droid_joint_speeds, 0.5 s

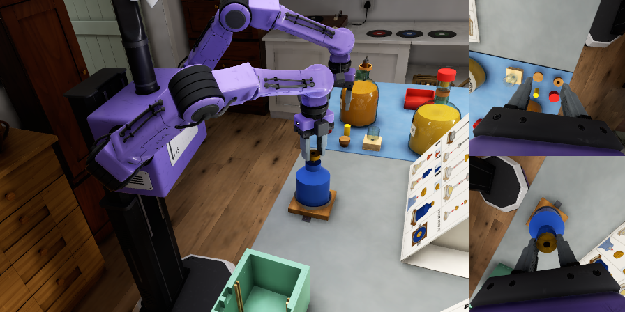R joints 130 -1 54 78 115 85 -97, 498 40 190, 0 0 -100, 78 62 0, 38. L joints 146 -7 -20 89 39 -73 82, 542 334 192, 0 0 -100, -100 10 0, 57. Torso joints 694. Base. Camera 594 -819 768, -30 78 -55, 95 29 -11

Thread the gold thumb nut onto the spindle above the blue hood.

[-0.01, 0.00, 0.00, 0.01, -0.01, -0.01, 0.01, 1.00, 0.00, 0.00, 0.00, 0.00, 0.00, 0.00, 0.00, 0.40, 0.000, 0.000, 0.000, 0.000]
